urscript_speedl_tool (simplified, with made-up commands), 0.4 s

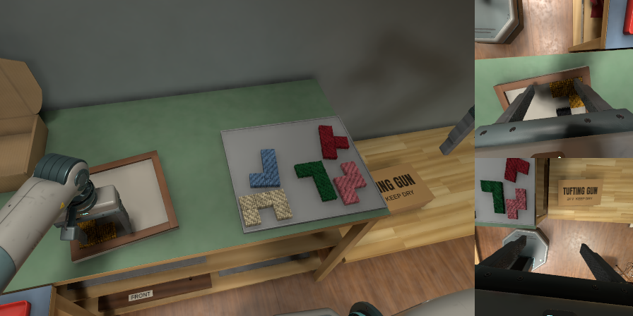R 565 544 447, 0 100 0, 99 0 13, 128. L -292 741 305, 0 100 0, -95 0 -30, 94. Base. Camera 813, 3 81 59, 100 -4 0

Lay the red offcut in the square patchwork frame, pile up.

right: speedl(in_tool([0.001, 0.001, 0.001, 0.00, 0.00, 0.00]), a=5)
right: rq_move(0)
left: speedl(in_tool([-0.057, -0.264, -0.007, -0.01, 0.00, 0.12]), a=5)
left: rq_move(54)
set_base([0.000, 0.000, 0.000])
